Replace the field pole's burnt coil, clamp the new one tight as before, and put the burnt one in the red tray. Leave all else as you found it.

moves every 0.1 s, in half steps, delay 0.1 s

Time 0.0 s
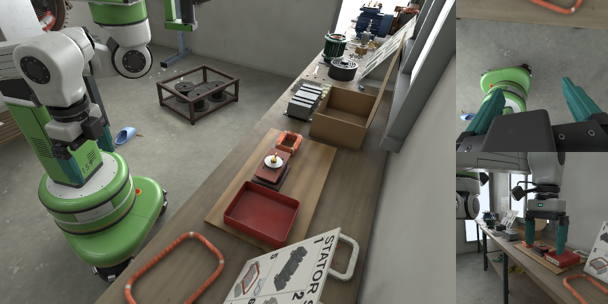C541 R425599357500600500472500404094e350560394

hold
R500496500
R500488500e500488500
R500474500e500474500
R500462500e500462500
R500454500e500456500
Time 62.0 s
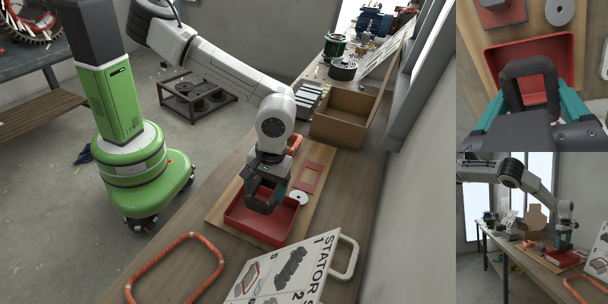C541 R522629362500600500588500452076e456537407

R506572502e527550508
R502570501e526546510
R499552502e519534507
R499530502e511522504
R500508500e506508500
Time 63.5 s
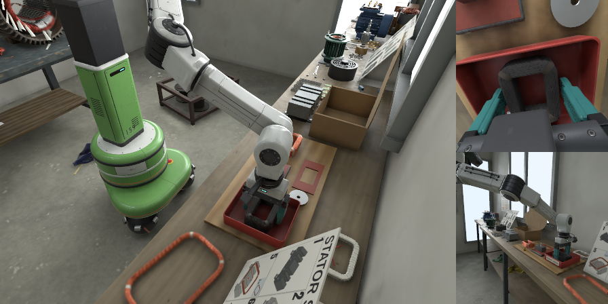C541 R523648362500600500588500452088e463551411

R500466500
R501432503500500500506e478452485
R507412516e472434485
R513414537e473436487
R527440564e479448494
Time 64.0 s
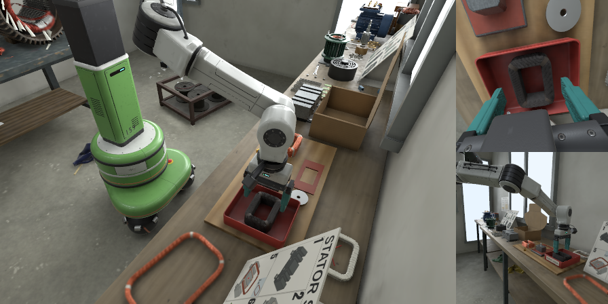C541 R524633364500600500588500452094e459542408

R537476587e490470498
R541494599e504480500
R542498602
R545500601
R543500600e523496502
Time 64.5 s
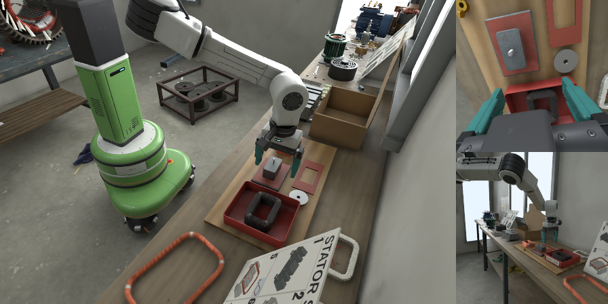C541 R534628388500600500588500452094e457534407

R542498602e529498503
R542500602e533502504
R543502600e538502506
R543498600e544504508
R542500602e550506510
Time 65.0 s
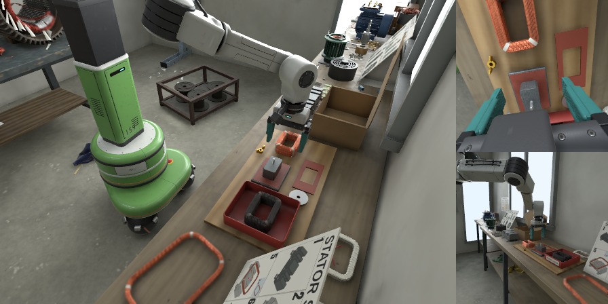C541 R545628415500600500588500452094e466534408

R539506599500498500500e555510513
R535530582
R527550564
R514540535
R504514512
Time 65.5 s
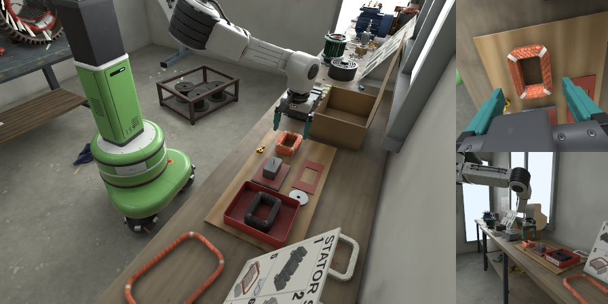C541 R553634436500600499588500452094e479539412

hold
R500500500
R500506500
R500536500
R502564501500500500460e510538512
R502562501501500498460e510536512
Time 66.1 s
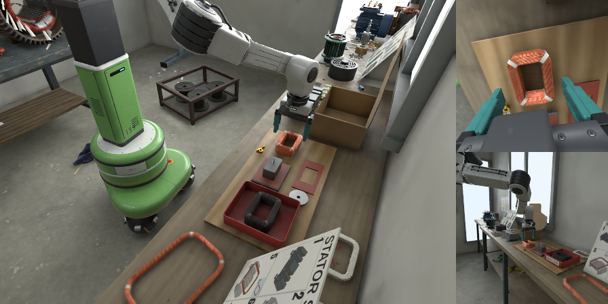C541 R554639437500600500588500452094e480543413

R500540500501500498460
R500520500
hold
R500498500500500500460
R498498499500500500460
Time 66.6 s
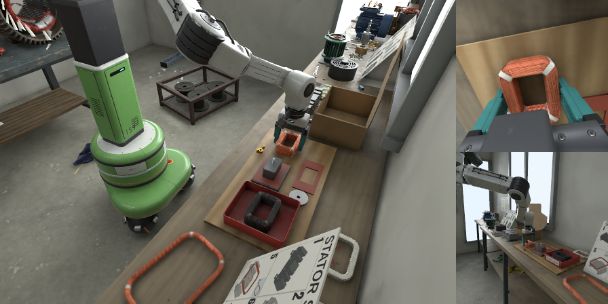C541 R554649437500600500588500452076e482549415

R498498499500500500490
R498498499500500500490
R500498500500500500490
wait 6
R500458500
R499418497
R497394490e483432483
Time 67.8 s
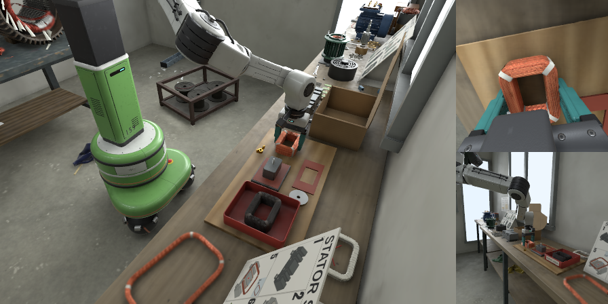C541 R554647438500600500588500452076e481548415

R491396484e480428484
R478424457e462448483
R462458432e451466483
R451482415e444478485
R450490412e447486488
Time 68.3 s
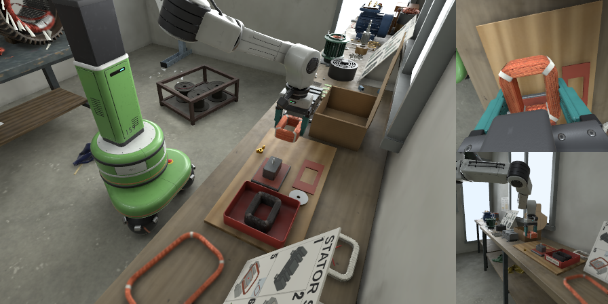C541 R549627429500600500588500452076e472534410

R450492412e448488491
R451500417e453494493
R457512423e465506495
R464526437497502501500e473518498
R478528464e489520500
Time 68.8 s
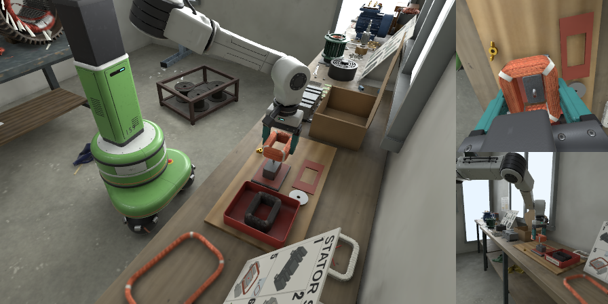C541 R538627408500600501588500452076e459532407

R492518488500500500500e500512500
R500504500e504502500
Re500500500
hold
R500494500
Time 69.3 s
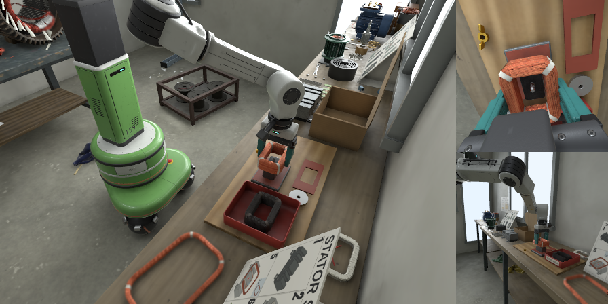C541 R534633401500600500588500452076e458536407

hold
hold
R500500500
R501510503
R501526503
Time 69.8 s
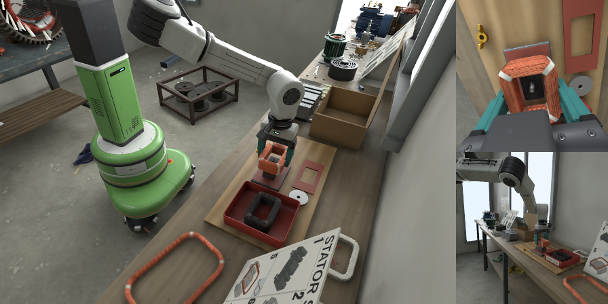C541 R534634401500600500588500452076e458536407

R500536500
R498540499e509528504
R499536502e509522504
R499520502e506514502
Re500500500
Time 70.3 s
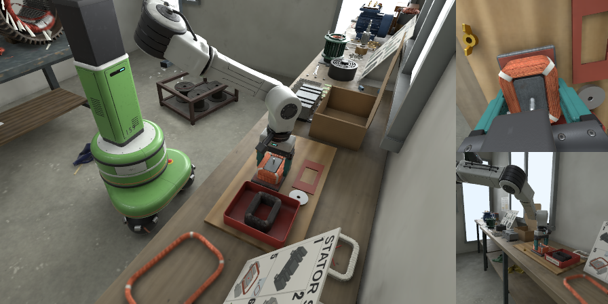C541 R535645402500600500588500452076e460543409

R498496499
hold
R500502500500498500512
hold
R499502502500500500500
hold
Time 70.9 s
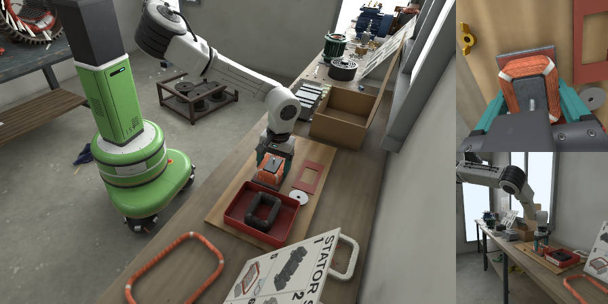C541 R534645401500600500588500453076e460544409

hold
hold
R500494500
R500468500
R503438499500500500496
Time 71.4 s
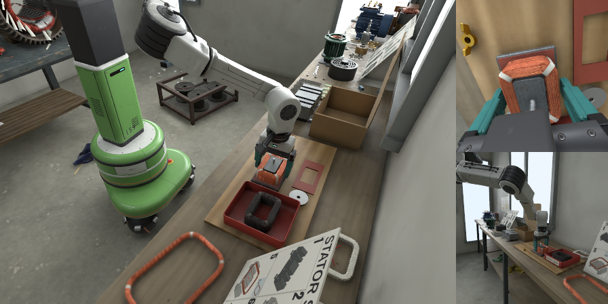C541 R535644402500600500588500452088e460544409

R522422498e510448495
R548424499
R578450498
R598484497
R604512497
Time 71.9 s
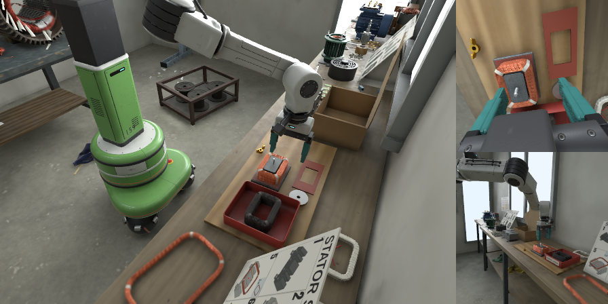C541 R547628401500600500588500452084e466534409

R595532498e598534534
R565564497e579548535
R535584498e552558531
R511562500
R502524501
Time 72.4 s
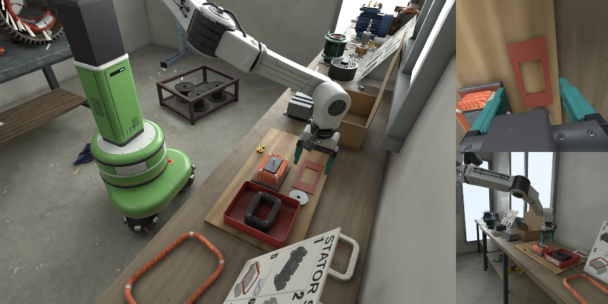C541 R565642401500600501588501452084e488546417

hold
hold
R501516498
R501532498500500500460
R500538500500500500460
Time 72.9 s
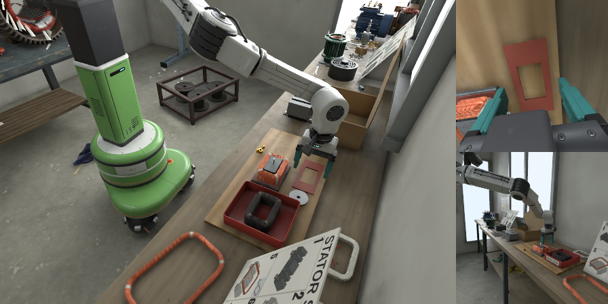C541 R565646401500600500588500452084e489548418

R498530499498500499460
R498518499
R500506500500500500460
R500500500500500500460
R500500500500500500490
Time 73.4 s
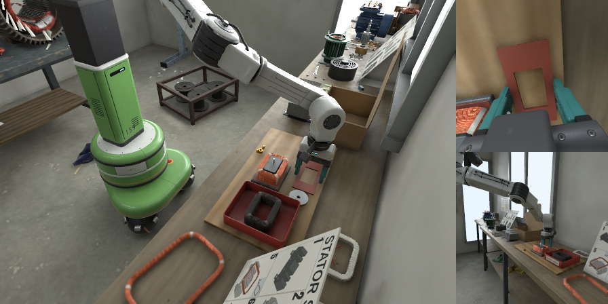C541 R565651400500600500588500452067e490553420

R499500502500500500490
R499500502500500500490
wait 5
R500478500
R500452500
R496420499e479444477
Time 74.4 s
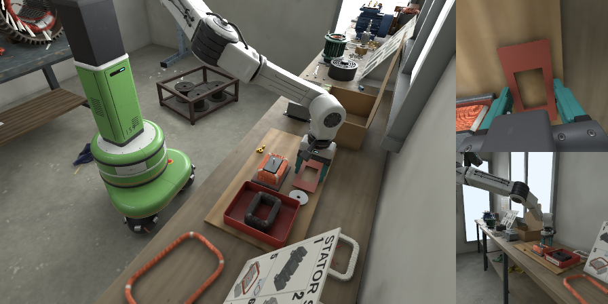C541 R565648401500600500588500452067e490552420

R487404499e472430472
R459414501e448436467
R430438503e423448466
R407468503e407460469
R396492503
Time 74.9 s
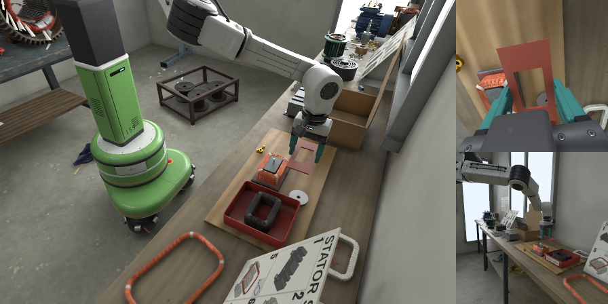C541 R554628401501600499588499452067e478537412

R400520504
R417534504
R452534503
R482524502
hold
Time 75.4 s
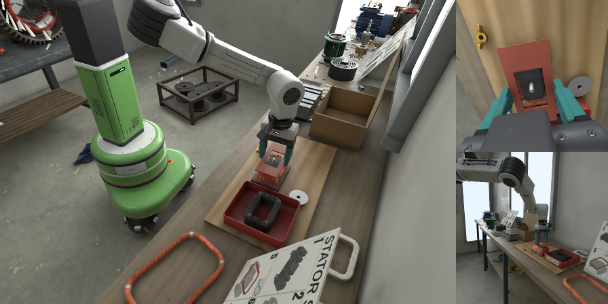C541 R534634401500600500588500452067e458536407

R500502500
hold
hold
R501508498500502500500
R501514498e508504501
R500518500
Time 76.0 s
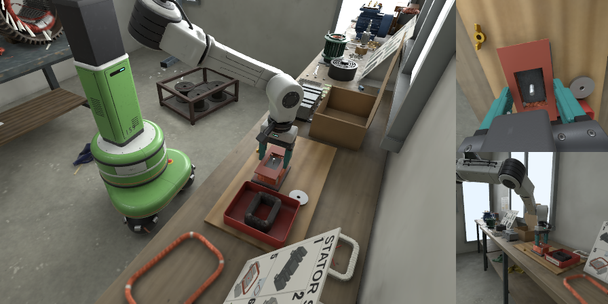C541 R534636401500600500587500452067e458538408

R497514501
hold
R500502500
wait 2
R500500500500500500510
R500500500500500500509
hold
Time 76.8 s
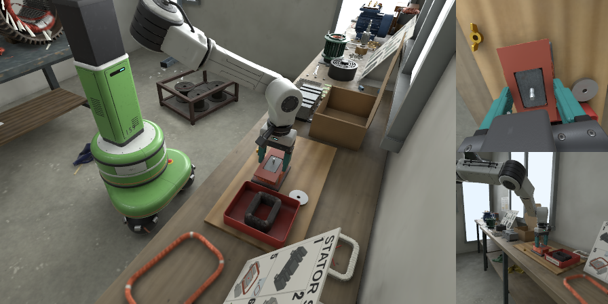C541 R534639401500600500587500452067e459539408

hold
hold
R500500500
R500498500
R500490500
R503476497
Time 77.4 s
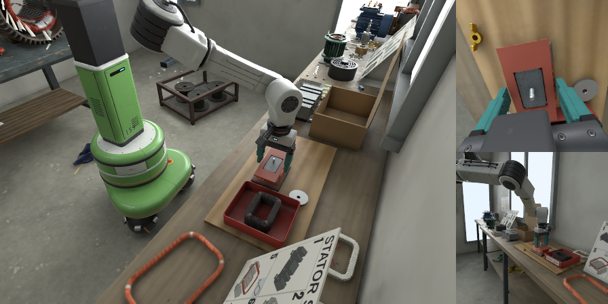C541 R534639401500600500587500452076e459539408

R514454482500500500497
R526440461
R543456439
R553486424e565504510
R556512421
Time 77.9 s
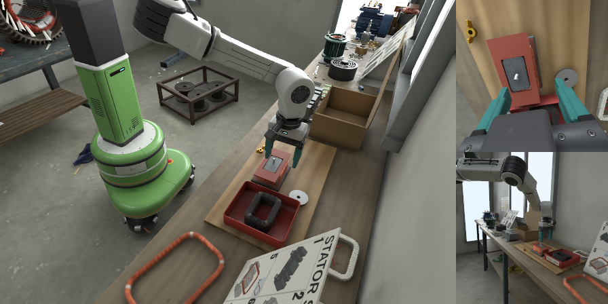C541 R540628393500600500587500452073e462535408

R552528426
R535560449
R519578473
R506558490
R501522496
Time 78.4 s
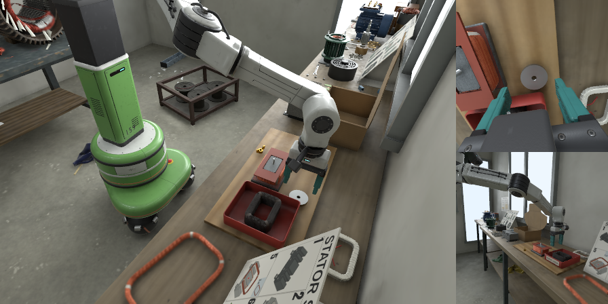C541 R551639378500600501587500452073e481547414

hold
hold
R500520500
R500538500500500500460e517520511
R500542500500500500460
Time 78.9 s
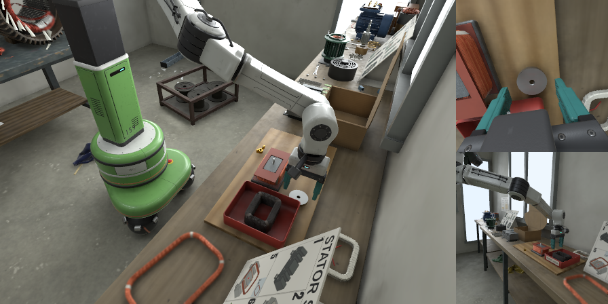C541 R551644377500600500587500452073e483550416

R501530498500500500460
R500518500500500500500
R499506502500500500460
R500500500498500499460
R500500500498500499490
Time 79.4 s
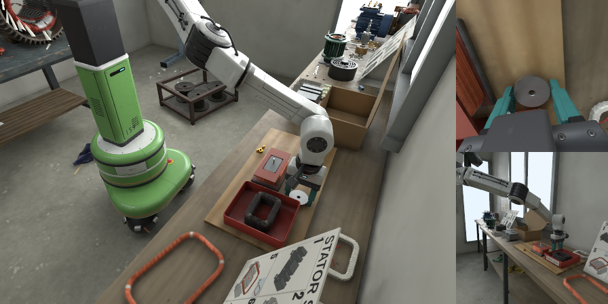C541 R551651377500600500587500452056e486554418

R500500500500500500490
R500500500500500500490
hold
hold
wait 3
R500478500
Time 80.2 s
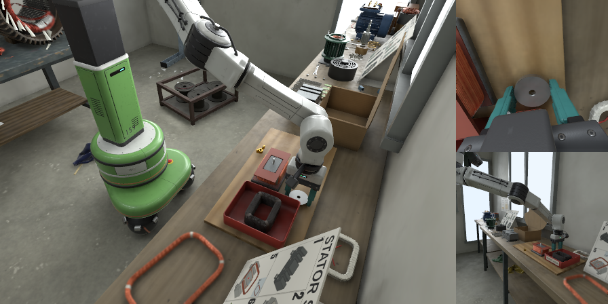C541 R551651377500600500587500452055e486554418

R500454500
R497422501
R492406510e462432470
R481406527e449424470
R467424547e435430473
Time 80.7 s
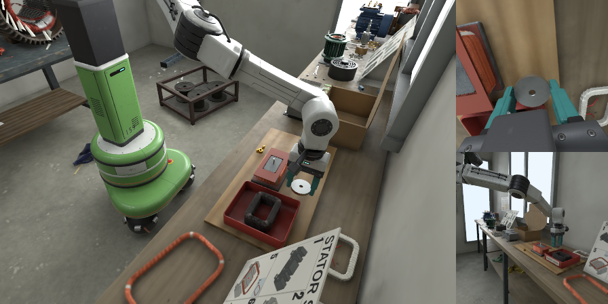C541 R551637378500600499588499452055e479544413

R453456567
R444486579
R442508585
R447516576e449492493
R469520548e475500497
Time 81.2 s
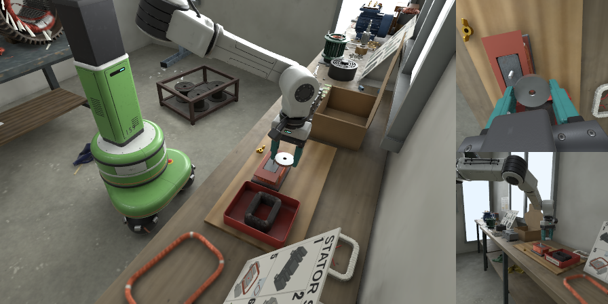C541 R539627395500600499588499452055e461533408

R489518517e494506500
R499510504
hold
hold
R500500500
hold
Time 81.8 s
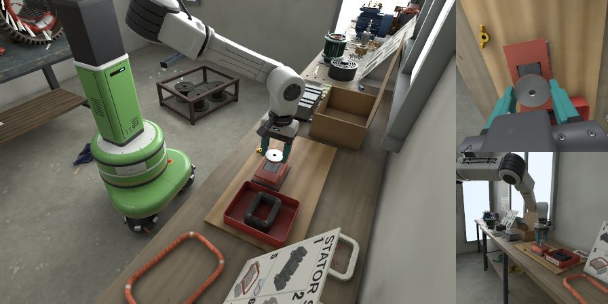C541 R534631401500600500587500452055e458534407

hold
R500500500
R500504500
R500514500
R500522500
R500526500
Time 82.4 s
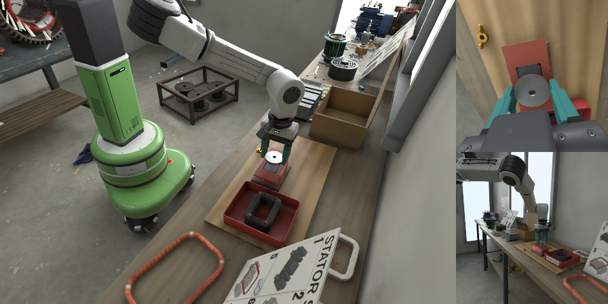C541 R534633401500600500587500452055e458535407

R497524501
R497514501
R500504500
hold
hold
R500500500500500500510
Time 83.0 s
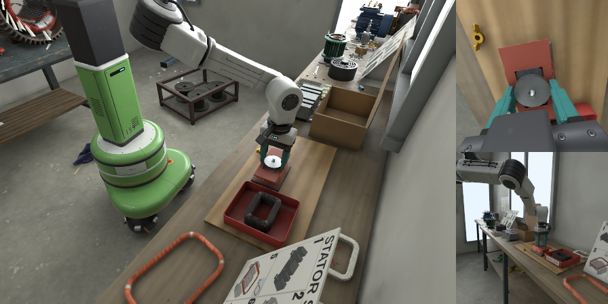C541 R534637401500600500588500452055e459538408

R500500500500500500509
hold
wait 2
R500500500
R500492500
R500478500
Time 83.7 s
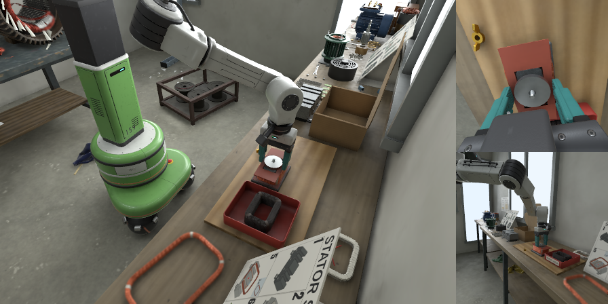C541 R534638401500600500587500452064e459538408

R497464514500506500476
R491452539500514500500e484462496
R487458566500522500500
R484478582500526500500
R483500590500526500500
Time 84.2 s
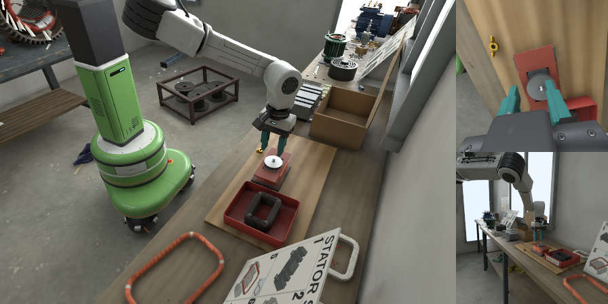C541 R533629409500600500583500444040e456532407

R483510590500524500500
R486532576502524501500
R489562551502526501500e509552505
R494562528500520500500
R498532512
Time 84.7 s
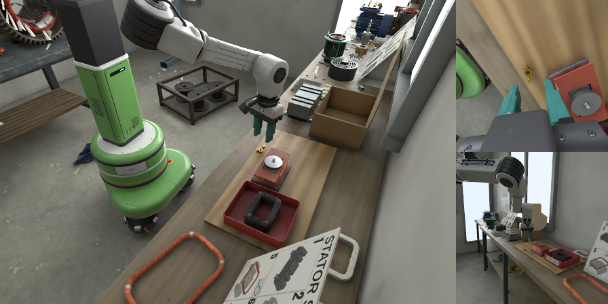C541 R528635429500600500567500426040e454539407

hold
hold
R500500500
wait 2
R501500498
hold
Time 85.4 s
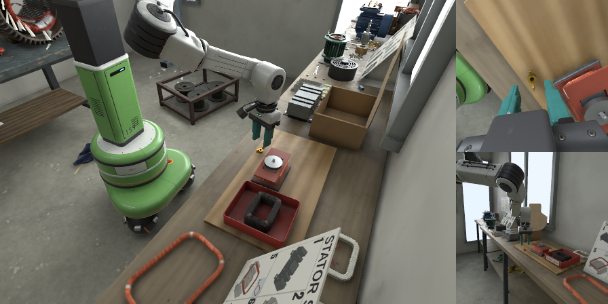C541 R528640430500600499564500423040e455543408

hold
hold
R500528500500502500500
R500556500501502498460
R499556502
R500538500500500500500
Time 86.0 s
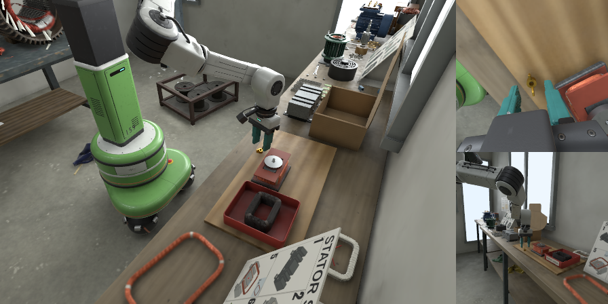C541 R528646430500600500564500423040e455547409

R500520500
R500506500
hold
hold
hold
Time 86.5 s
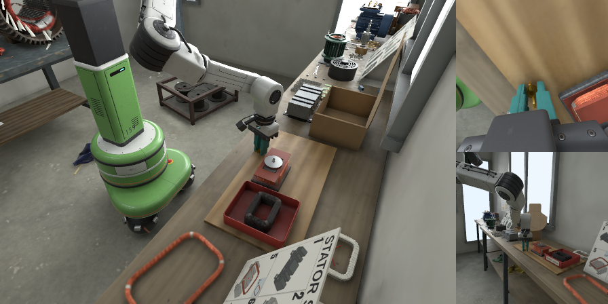C541 R528651430500600500564500423017e456551410

hold
hold
R500478500
R500454500500498500500
R500426496500490500500e498440489
R502408488500480500500
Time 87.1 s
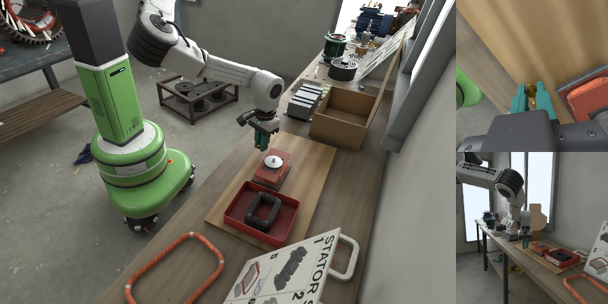C541 R528644430500600500565500424017e455548409

R506408468502476501500
R509426443501474503500
R514458420499474502500
R519486407500474500500
R521506401500476500500
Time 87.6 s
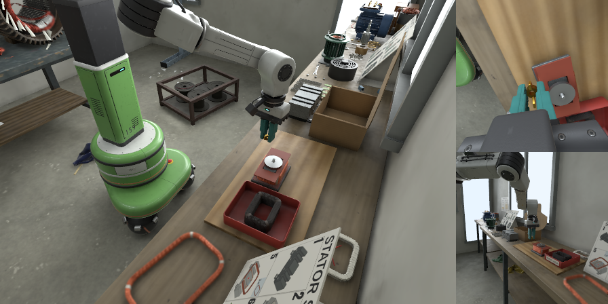C541 R531627416500600500580500440017e454531407

R517518410500478500500e521510502
R511520444498484499500e516512502
R503518480e508510501
hold
hold
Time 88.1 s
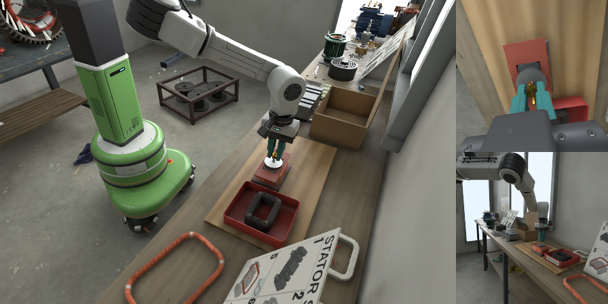C541 R534631401500600500588500452017e458533407

hold
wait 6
R499502502
R497506501
R498508499
R500510500
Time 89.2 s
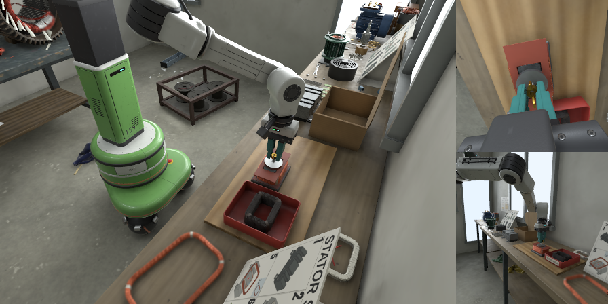C541 R534632401500600500588500452017e458533407

R500512500
R500510500
R500506500
hold
hold
R500502500500546500500
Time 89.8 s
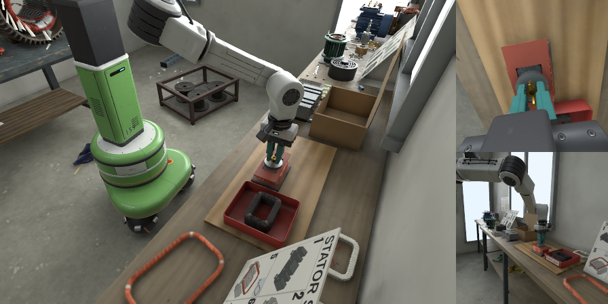C541 R534634401500600500588500452017e458535407

R500502500500594500500e496512500
R500502500500614500500
R500502500500614500500e493516502
R500502500500614500500
R500502500501616498500e493520502
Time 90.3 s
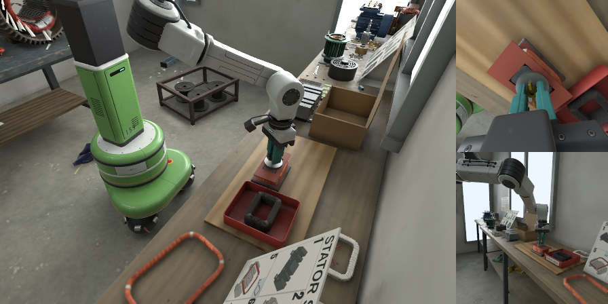C541 R534634401500600500532500405017e457538408

R500502500501616498500
R501502498500614500500e495520502
R501502498500614500500
R501502498500614500500e492520503
R501502498498614499500
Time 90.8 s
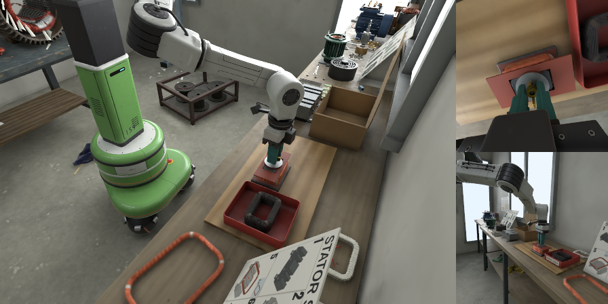C541 R534634401500600500434500425017e455543408

R501502498498616499500e490524505
R501502498501616498500
R499502497501610498531e494524504
R499502497498590499500
R499502497498566499500
